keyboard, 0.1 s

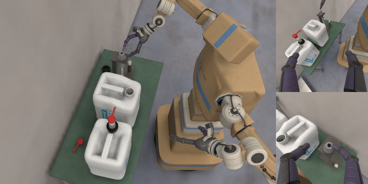R -10 1091 933, -67 69 -29, -36 4 93, 61, tips 0 -43 146, 0 35 147. L 252 993 402, -46 64 61, 88 25 39, 126, tips 0 75 146, 0 -74 147. Base. Camera 2072, 4 86 51, 100 -4 0

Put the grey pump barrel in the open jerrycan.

R> a5 f8 w3 e1 x7 thumb 0 -4 0 index 0 -1 0
